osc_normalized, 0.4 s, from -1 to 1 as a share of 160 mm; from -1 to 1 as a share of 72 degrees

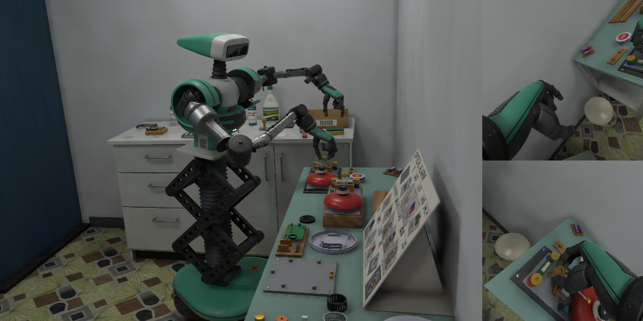R 486 62 76, -1 0 -100, 89 45 -1, 18, tips 14 32 124, 24 64 125, 7 65 125, -9 40 62, -21 39 56. L 433 363 193, 1 0 -100, -100 9 -1, 41, tips 15 -9 125, 15 -85 126, 6 -43 74, -10 -40 66, -21 -39 59. Base. Camera 1155 -1819 648, -47 84 -28, 88 47 -7

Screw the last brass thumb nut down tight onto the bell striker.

[0.001, 0.002, -0.003, 0.001, -0.004, -0.347, 0.65, -0.017, -0.071, 0.019, 0.006, 0.035, 0.013, 0.006, 0.032, 0.008, 0.001, 0.000, 0.009, -0.002, 0.001, 0.007, 0.000, 0.000, 0.000, 0.000, 0.000, 0.000, 0.16, 0.000, 0.000, 0.000, 0.000, 0.000, 0.000, 0.000, 0.000, 0.000, 0.000, 0.000, 0.000, 0.000, 0.000, 0.000, 0.000, 0.000, 0.000]
